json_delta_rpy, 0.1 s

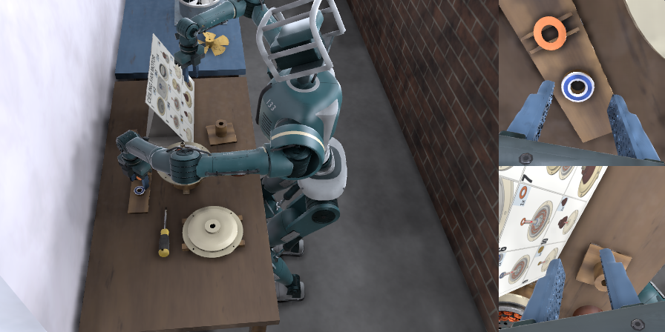R 427 -277 230, 1 1 -100, -66 -75 -1, 36. L 568 121 65, -1 -1 -100, -85 52 1, 54. Base. Camera 158 1118 1371, 1 -64 -76, -100 -6 3

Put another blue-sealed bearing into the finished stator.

{"left": {"position": {"x": 1.3, "y": 0.8, "z": -3.1}}}
